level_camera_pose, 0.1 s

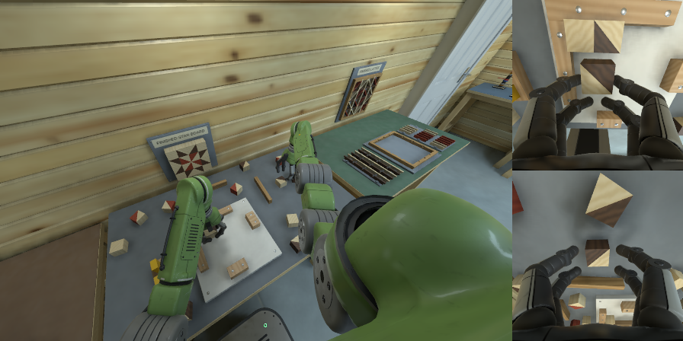R 154 645 632, -18 98 -11, 53 0 -85, 54, tips 18 -35 147, 18 35 146, -18 35 147, -18 -35 146. L -166 616 291, 0 100 0, 86 0 51, 40, tips 18 27 147, 18 -29 146, -18 -14 143, -18 14 143. Base. Camera 716, 0 70 71, 100 0 0
R538661408482598489553500415054t500500500i500500500m500500500r500500500 L459654323500600500586500551040t500500500i500500500m500500500r500500500 B500500500

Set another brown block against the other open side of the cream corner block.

R538663408482598489553500415054m500499499r500501500 L459656323500600500586500551025t500489497i500516496m500501500
